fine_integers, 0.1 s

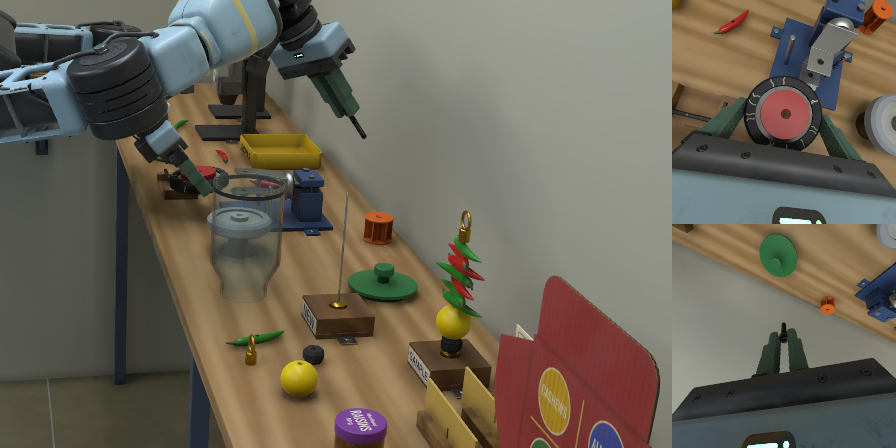R 666 -267 265, 58 0 -82, -49 80 -34, 12. L 510 32 64, 63 4 -77, 6 -100 0, 99. Base. Camera 189 -1761 643, 29 90 -33, 96 -28 8
66634,-26692,26495,-7961,24167,-2512,1198,50986,3218,6382,-29384,-873,-10523,9922,0,0,0

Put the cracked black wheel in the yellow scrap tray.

66613,-26661,26505,-7961,24165,-2515,926,51259,5374,10282,-29533,-233,-10576,8925,-12,7,2
